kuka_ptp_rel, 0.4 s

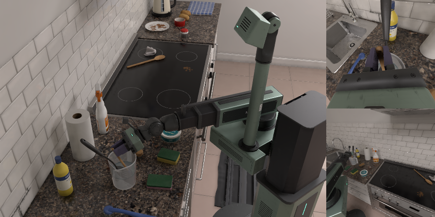R joints -75 62 62 16 -21 163, 213 677 197, 15 93 -34, 99 -16 0, 17. Torso joints 699. Base. Camera -799 1140 1206, 67 -46 -59, -57 -82 -1

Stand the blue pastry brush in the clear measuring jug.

PTP_REL {A1 0.06, A2 -0.6, A3 -0.6, A4 0.03, A5 -0.09, A6 -0.08}
GRIP(51.6)
